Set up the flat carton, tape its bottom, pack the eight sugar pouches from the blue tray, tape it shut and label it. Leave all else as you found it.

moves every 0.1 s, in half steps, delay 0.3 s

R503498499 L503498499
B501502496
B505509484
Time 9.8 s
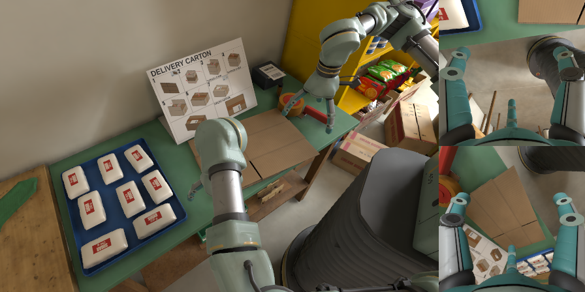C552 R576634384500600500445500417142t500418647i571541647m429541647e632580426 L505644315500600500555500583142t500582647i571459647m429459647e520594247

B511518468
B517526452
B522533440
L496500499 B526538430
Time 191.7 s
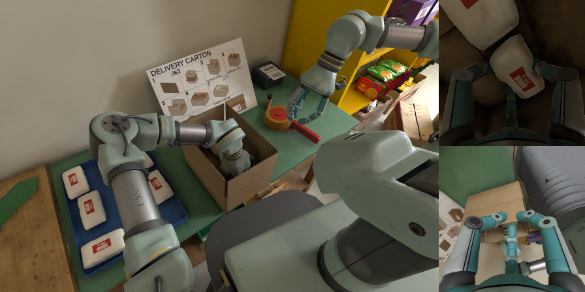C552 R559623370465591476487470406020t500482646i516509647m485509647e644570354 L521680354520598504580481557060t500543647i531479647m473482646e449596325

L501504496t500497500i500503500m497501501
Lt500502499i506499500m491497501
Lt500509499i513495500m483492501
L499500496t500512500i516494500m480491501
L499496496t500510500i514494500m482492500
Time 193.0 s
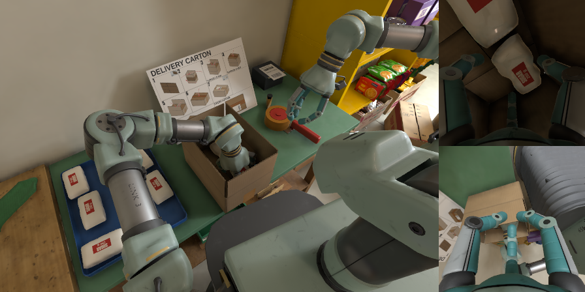C552 R559624370465591476487470406020t500482646i516509647m485509647e643570355 L519675354521598504580481557099t500556647i551471646m451472646e448594324

L492342497
L491342497
L484348497e502416458
L459376496499500502500e489430454
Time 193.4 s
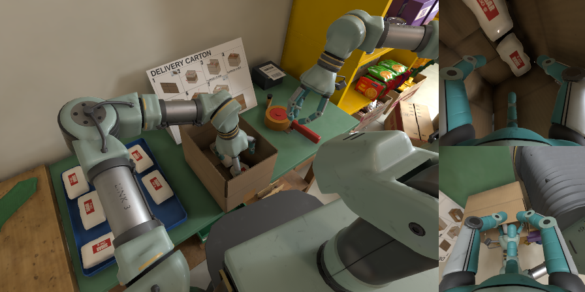C552 R559624370465591476487470406020t500482646i516509647m485509647e644570355 L517655355521598504580481557097t500556647i549471646m451472646e445582319

L427408495499498504500
L391448497498496506500
L365474496498496506500
L348492497497496508500
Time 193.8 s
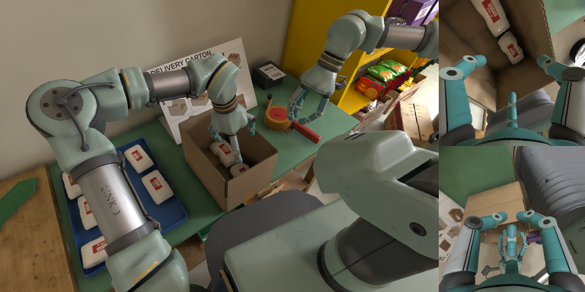C552 R559624370465591476487470406020t500482646i516509647m485509647e644570355 L514632354520598504580481557097t500556647i549472646m451472646e445568312

L344498497497496508500
L342500497497496508500
L344500497497496508500
L344504502499496510500
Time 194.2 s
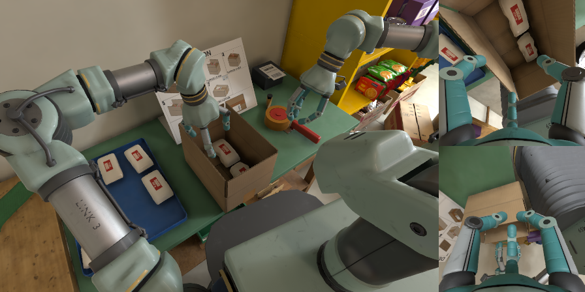C552 R559624370465591476487470406020t500482646i516509647m485509647e643570355 L493628354517598504579484559097t500556647i549472646m451472646e436565303

L349510508499496510500
L355524518499496510500
L361536531499496510500
L369552545498496512500
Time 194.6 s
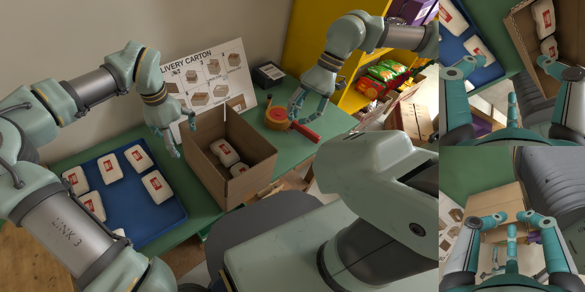C552 R559624370465591476487470406020t500482646i516509647m485509647e644570355 L469629354513599503579488561097t500556647i549472646m451472646e426567293

L374562555498496512500
L379570561498494512500
L384576563498494512500
L396586559498494512500
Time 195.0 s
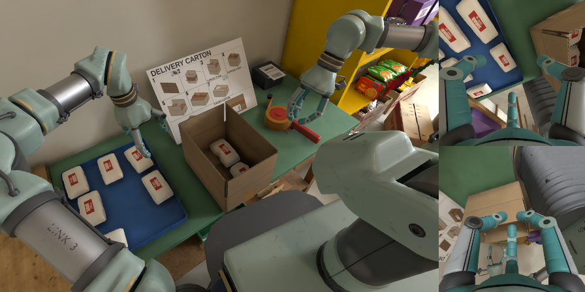C552 R559623370465591476487470406020t500482646i516509647m485509647e644570355 L448634359508600502578492562097t500556647i549472646m451472646e422570290

L412594549499496510500
L442604532
L466604518
L485590505
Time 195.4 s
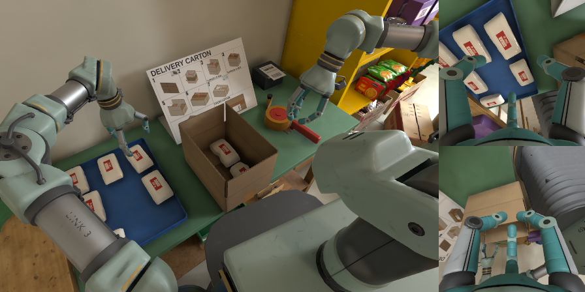C552 R559624370465591476487470406020t500482646i516509647m485509647e644570355 L430647369503600500576498565097t500556647i549472646m451472646e424578297

L496564501
L499536497
hold
L501504496502500501500
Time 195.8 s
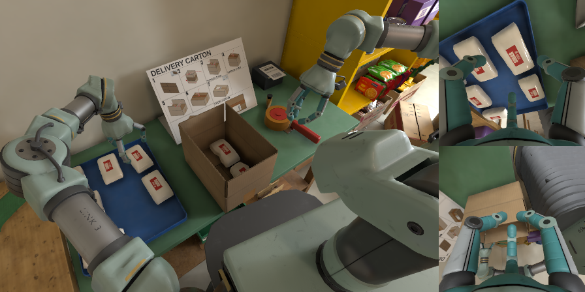C552 R559624370465591476487470406020t500482646i516509647m485509647e644570354 L424662372501600499576500565097t500556647i549472646m451472646e424588303

hold
hold
L501498498
hold
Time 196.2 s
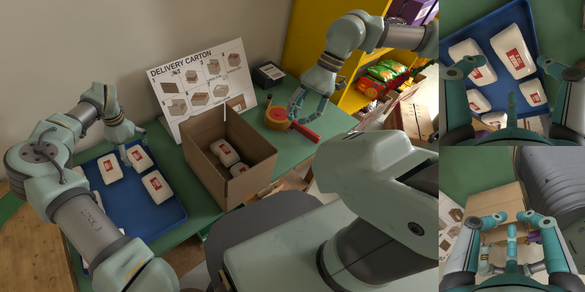C552 R559623370465591476487470406020t500482646i516509647m485509647e644570354 L423666372500600500576500565097t500556647i549472646m451472646e424591303

hold
L503498499
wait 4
L497528501500498500500t500505500i504498500m496497500
L495558502
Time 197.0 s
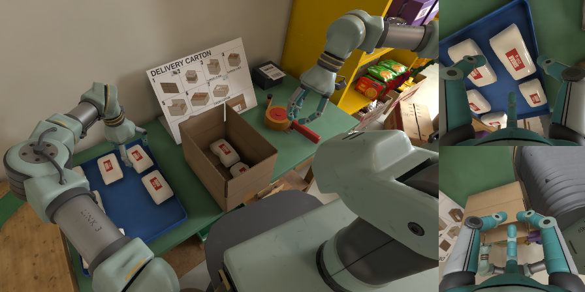C552 R559624370465591476487470406020t500482646i516509647m485509647e644570354 L424666373500600500576500565097t500556647i549472646m451472646e424591303

L493576502m497498500
L494572500500498500500
L491554495
L492540493
L493526491
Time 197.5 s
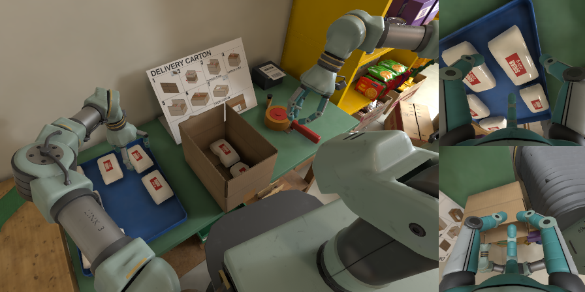C552 R559624370465591476487470406020t500482646i516509647m485509647e644570354 L423673373500600500575500566105t500560647i552470646m448470646e424596304

L494526492
hold
hold
Lt500497501
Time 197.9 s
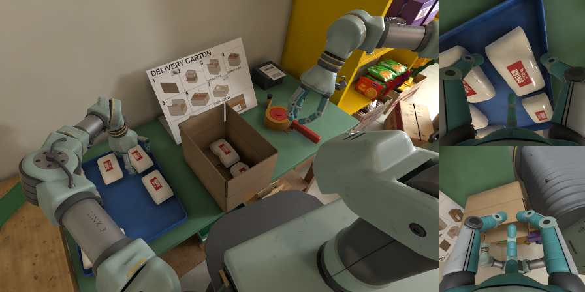C552 R559623369465591476487470405020t500482646i516509647m485509647e644570354 L422679373501600501575498566106t500562646i552470646m448470646e423600304

hold
hold
Lt500496501
Lt500492501i496503500m504502500
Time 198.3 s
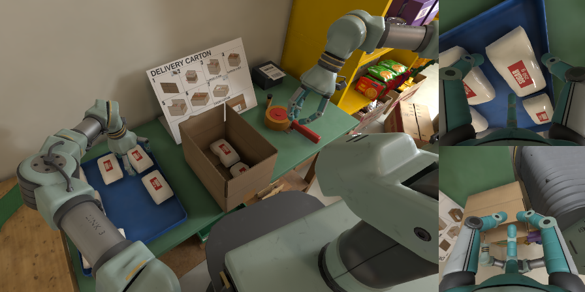C552 R559623369465591476487470405020t500482646i516509647m485509647e643570355 L422679373503600503575496566107t500563646i552470646m448470646e422601304

Lt500486501i489506500m511506500
Li489506500m511506500
Li489506500m511506500
L494522492i496503500m504503500
Lt500487500i496503500m504503500
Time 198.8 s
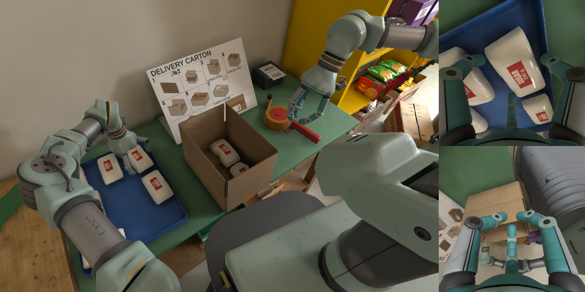C552 R559624370465591476487470406020t500482646i516509647m485509647e643570355 L422679373504600504575495566099t500561646i548472646m452472646e422601304

Lt500485500i496502500m503502500
hold
Lt500485501i497502500
Lt500495501m502502500
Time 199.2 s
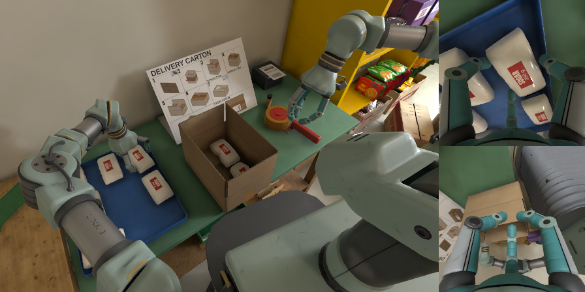C552 R559623370465591476487470406020t500482646i516509647m485509647e643570355 L423679374504600504575495566086t500559646i541476646m460477646e422601304

Lt500490501i493505499m508505499
Lt500484500i487508497m514509497
Lt500479499i484510495m517510495
Lt500478499i486508496m514509496
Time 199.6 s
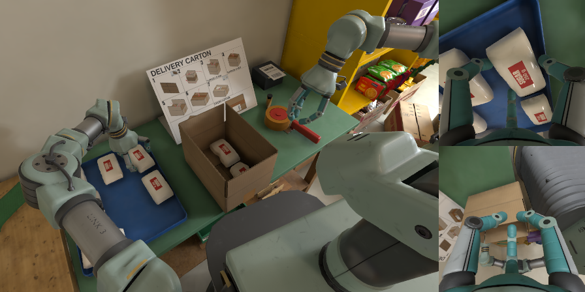C552 R559623370465591476487470406020t500482646i516509647m485509647e643570355 L423679374504600504575495566082t500558646i538477647m462477647e423601304

L494514492t500480498i489506497m512508496
L498492493i495504500m507505499
L498476493t500489499i500502501m503503500
L498444493t500492500i502501502m499502502
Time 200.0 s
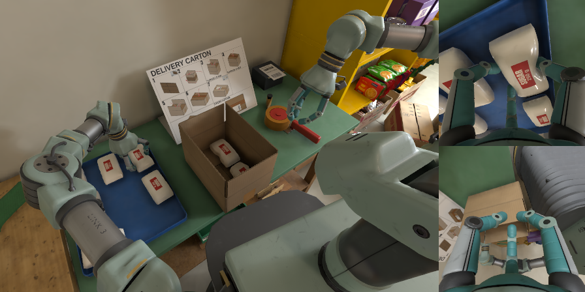C552 R559624370465591476487470406020t500482646i516509647m485509647e643570355 L422682373503600502575497566055t500549646i524485643m475484644e423602304

L500410494t500494500i502500501m498502501
L512382491499500502500i502501501m498502501e509424493
L525370483497500501500t500495500i503501501
L547372470495502502500i503501501m498502501
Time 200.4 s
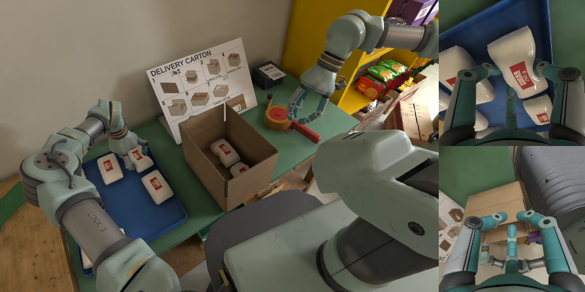C552 R559624370465591476487470406020t500482646i516509647m485509647e644570354 L422680373501600500575499566050t500545646i523485645m478484645e423600304

L564378459492504504500t500496499m497502500
L578386449492506506500t500496499i503501500
L585390446492506506500
L589392442490506505500m498502500
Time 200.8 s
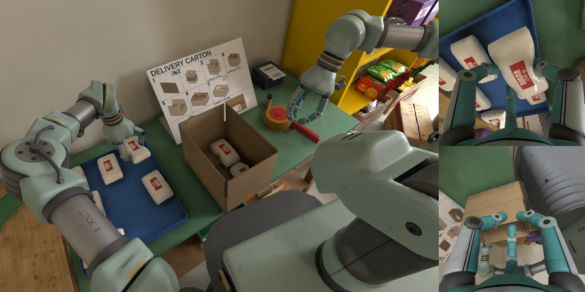C552 R559623370465591476487470406020t500482646i516509647m485509647e644570354 L424662371500600499575501566054t500545647i524483646m476483646e424587302

L590392443490506503500
L594398444490504503500t500496500
L601408449490504503500
L608424454490504503500i502502500
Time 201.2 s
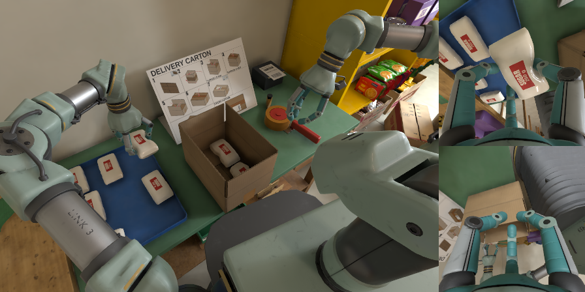C552 R559623370465591476487470406020t500482646i516509647m485509647e644570354 L437645364497600495577506564056t500546647i526482646m475482646e426574297

L616438461490504503500m498502500
L627458467492504504500
L635472474492504504500
L642486478492504504500
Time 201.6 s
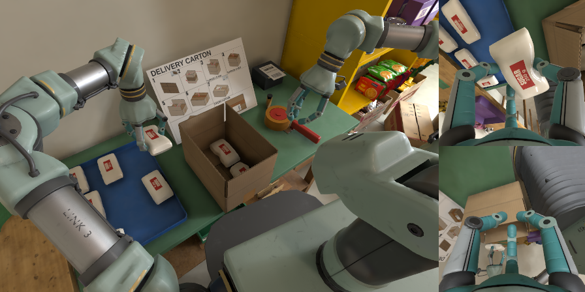C552 R559623370465591476487470406020t500482646i516509647m485509647e644570354 L452630356494599491578510561057t500546647i526482646m474482646e431563295

L645492482493504502500
L648496483495504502500
L646498484496504501500
L635498485496504501500
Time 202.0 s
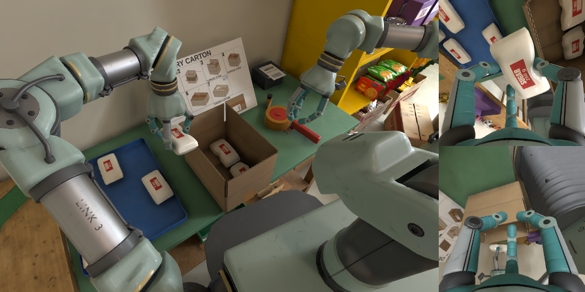C552 R559624370465591476487470406020t500482646i516509647m485509647e644570354 L472625352492599487579515559058t500546647i527482646m474482646e440558300

L618498485496502501500
L589498487496502501500
L561498490i501501500
L534498493
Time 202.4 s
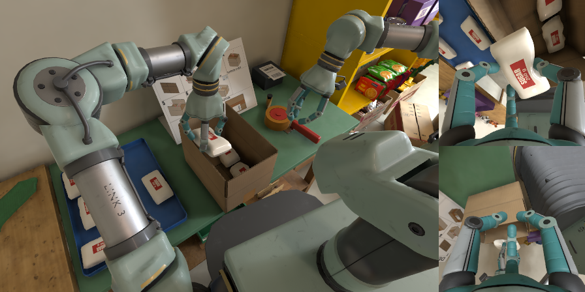C552 R559624370465591476487470406020t500482646i516509647m485509647e644570355 L494625350490598484580518557058t500546647i527482646m474482646e452556309

hold
hold
hold
hold
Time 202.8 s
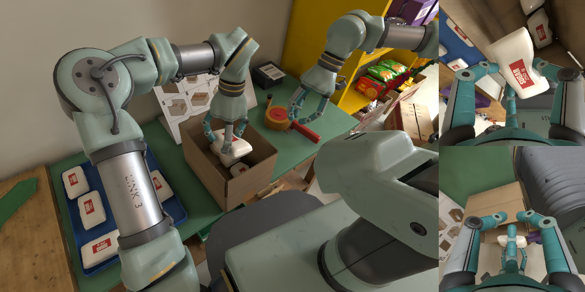C552 R559624370465591476487470406020t500482646i516509647m485509647e643570355 L507625349489598482581520556058t500546647i527482646m474482646e460556313

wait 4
L498538493
L499580491
L500618487
L500632487e486574540
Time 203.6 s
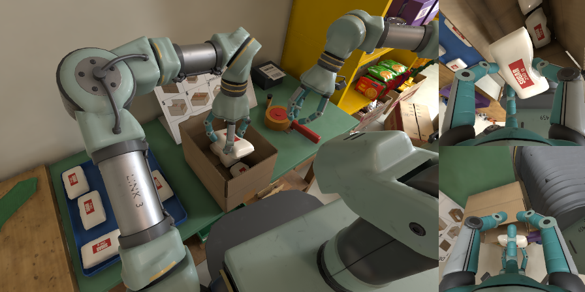C552 R559624370465591476487470406020t500482646i516509647m485509647e643570355 L507625349489598482581519556058t500546647i527482646m474482646e461556314

L501634485
L501634485
L502632484
L502628484
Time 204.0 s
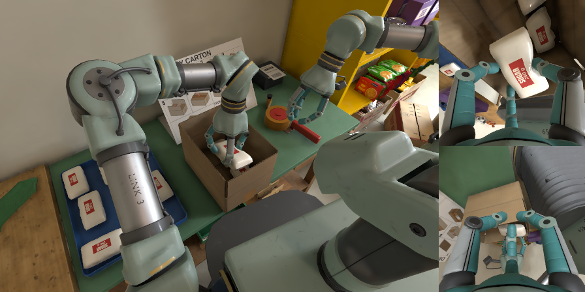C552 R559624370465591476487470406020t500482646i516509647m485509647e643570355 L507640348489598482581519556058t500546647i527482646m474482646e459564318

L500616481
L500598481
L499578478
L500560481
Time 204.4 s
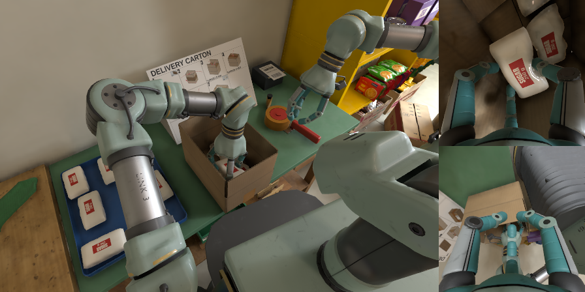C552 R559624370465591476487470406020t500482646i516509647m485509647e643570354 L508664346489598482581520556058t500546647i527482646m473482646e457580325

L500542483
L500528487
hold
hold
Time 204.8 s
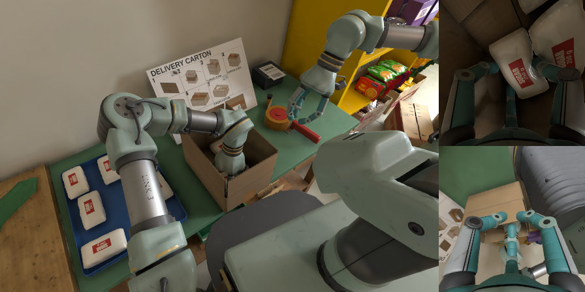C552 R559624370465591476487470406020t500482646i516509647m485509647e643570354 L508676343489598482581519556058t500546647i527482646m474482646e457586327

hold
hold
hold
L499510491t500498500i502502501
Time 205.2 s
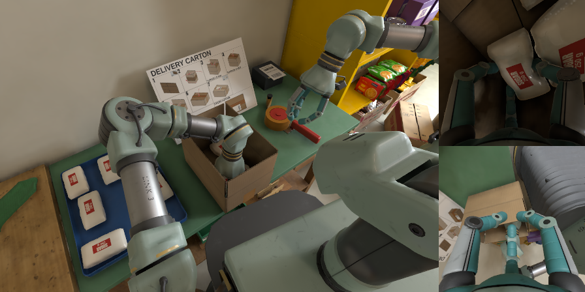C552 R559624370465591476487470406020t500482646i516509647m485509647e643570354 L508679342490598483581518556057t500544647i527481646m474482646e457588327

L497514490497502501500t500502500i508499501m492499501
Lt500508500i516494501m483494501
L498506493t500510500i520492500m479491500
L498500493t500509500i517492499m482492499
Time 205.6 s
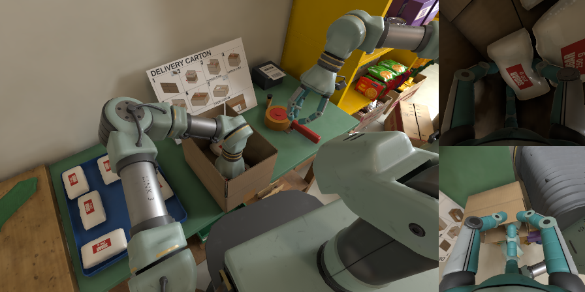C552 R559624370465591476487470406020t500482646i516509647m485509647e643570355 L508679342490598483581518556057t500544647i527481646m474481646e456589327

L498494495t500507500i508495499
L501482498t500507500i503498500m491496499
L501468503m491496499
L502442511t500504500
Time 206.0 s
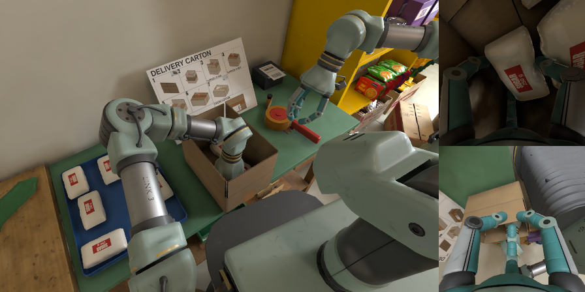C552 R559624370465591476487470406020t500482646i516509647m485509647e643570354 L508680342490598482581518555088t500552646i546474647m457474647e456589327

L501416520i499500500m494498499
L501388522t500501500
L498368518m501501500
L497352514t500498500m504502501
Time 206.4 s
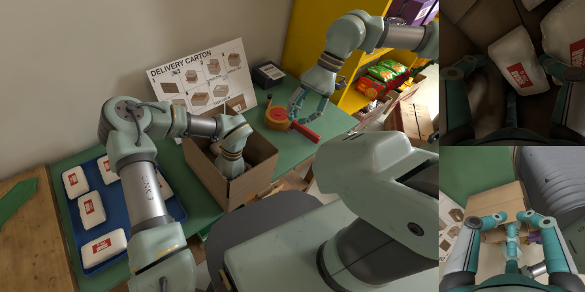C552 R559624370465591476487470406020t500482646i516509647m485509647e644570354 L508677342489598482581519555099t500558647i549472647m450471646e457587327

L498346512t500497500
L499344510m503501501
L497348509499498502500
L486370503501486503500
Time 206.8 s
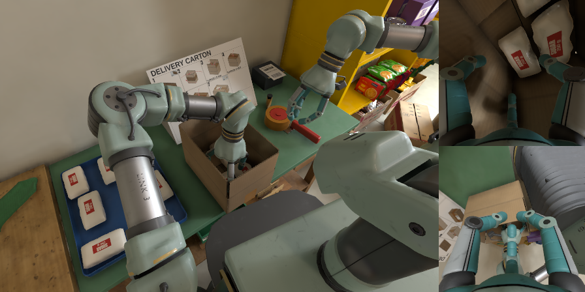C552 R559624370465591476487470406020t500482646i516509647m485509647e643570354 L508659346489598482581519555101t500559647i549471647m448471646e457575323

L473398499503472503500
L454438492506450506500
L439468487508434507500
L428490483509424510500
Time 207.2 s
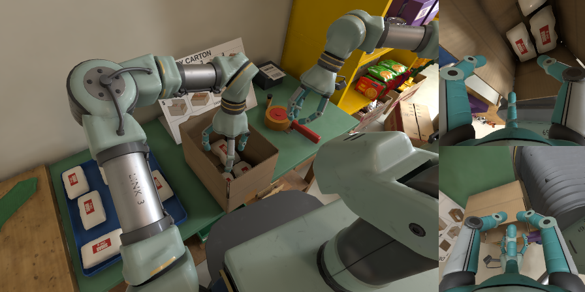C552 R559624370465591476487470406020t500482646i516509647m485509647e643570354 L507633348489598482579520558097t500556647i549471647m451472647e459559315

L424498481509420510500
L424500481511418510500
L424502481511418510500
L426500482511418510500
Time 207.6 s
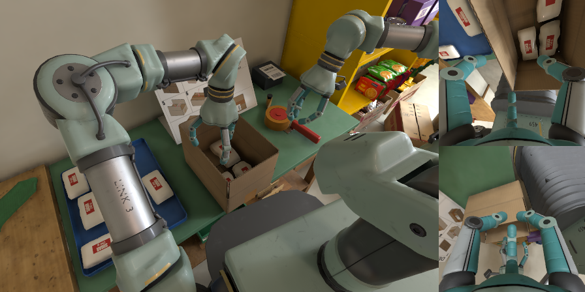C552 R559624370465591476487470406020t500482646i516509647m485509647e643570355 L499628347491598482559519578097t500556647i549471647m451472647e453557310

L425502479511418510500
L426502482512418508500e450500455
L428504483512418508500
L431506486512418508500
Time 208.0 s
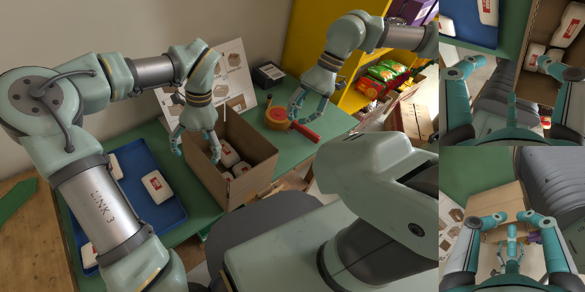C552 R559624370465591476487470406020t500482646i516509647m485509647e644570354 L488628344493599485519516597097t500556647i549471647m451472647e444557303

L434508487509418510500
L439512491509416510500
L443516492508416507500
L448520496509416505500
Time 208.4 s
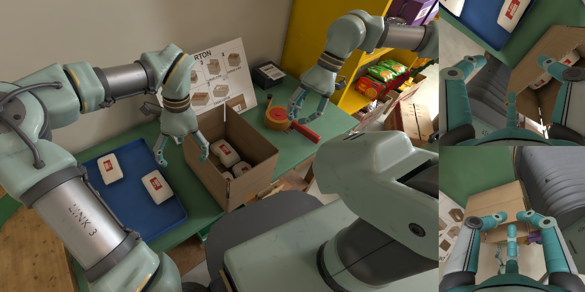C552 R559623370465591476487470406020t500482646i516509647m485509647e644570355 L477629342495599488475510596097t500556647i549471647m451472647e436557295

L451524500507418505500
L458526504508418503500
L461530507506416502500
L465532509506416502500
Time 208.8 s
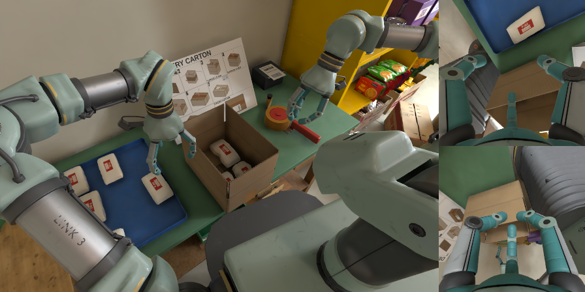C552 R559624370465591476487470406020t500482646i516509647m485509647e644570355 L468632341495599490435504576097t500556647i549471647m451472647e430559290

L468534512506416502500
L471536511508418503500e485524501
L473536511508416503500
L471536511508416503500
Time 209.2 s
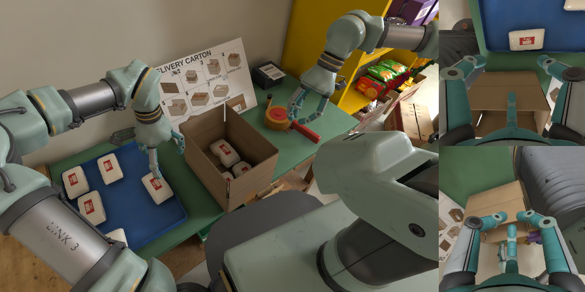C552 R559624370465591476487470406020t500482646i516509647m485509647e644570355 L461636342498600492409501541097t500556647i549471647m451472647e426563288

L470536513506416502500
L470536513506416502500
L472540513506418502500
L475550510506426502500
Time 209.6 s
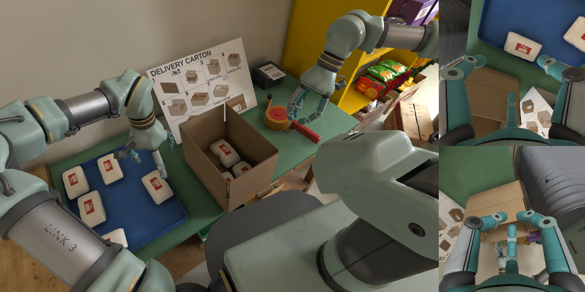C552 R559623370465591476487470406020t500482646i516509647m485509647e644570355 L457642344499600495400499497097t500556647i549471647m451472647e423567288

L478566507506438502500
L486584503504458501500
L491594501
L496582499
